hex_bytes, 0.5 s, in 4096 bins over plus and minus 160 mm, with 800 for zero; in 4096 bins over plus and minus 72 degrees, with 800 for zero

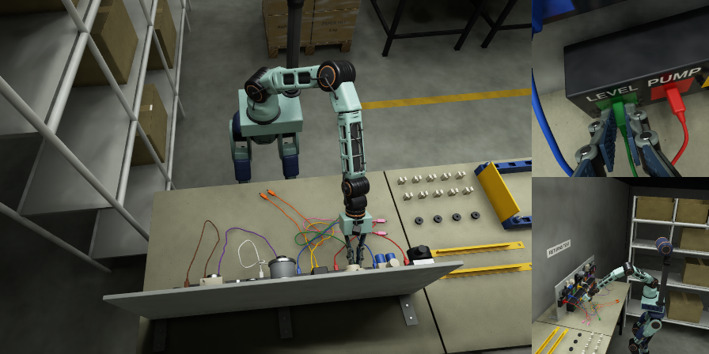R 278 1096 326, 6 77 -64, -100 0 -9, 13. Base. Camera 1164, -3 85 53, 100 3 0

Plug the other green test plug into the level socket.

8028007FF805801800C127FA7FF801
